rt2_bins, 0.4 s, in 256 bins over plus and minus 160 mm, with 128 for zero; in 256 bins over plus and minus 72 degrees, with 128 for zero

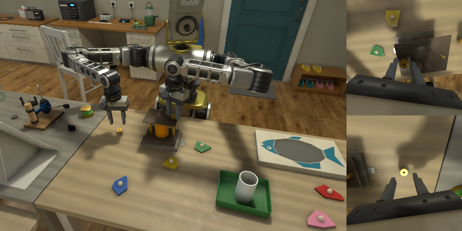R 343 -219 65, 0 1 -100, 23 -97 -1, 45. L 344 37 148, 0 0 -100, -38 -93 0, 33. Base. Camera 1050 196 659, -79 -18 -58, -23 97 1

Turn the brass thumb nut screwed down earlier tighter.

0 129 129 110 128 128 128 171 128 128 129 128 128 212 163 128 128 128
